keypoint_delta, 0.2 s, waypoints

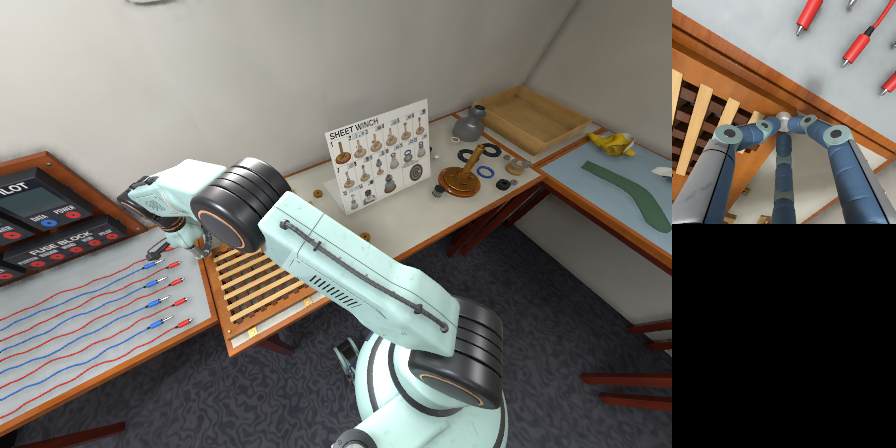R -419 633 321, 0 100 0, -50 0 87, 11, tips 0 -13 147, 12 6 147, -12 7 147. Base. Camera 693, 0 83 55, 100 0 0

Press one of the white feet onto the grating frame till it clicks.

R500500500495500509505500491t500504500i495497500m505497500 B500500500
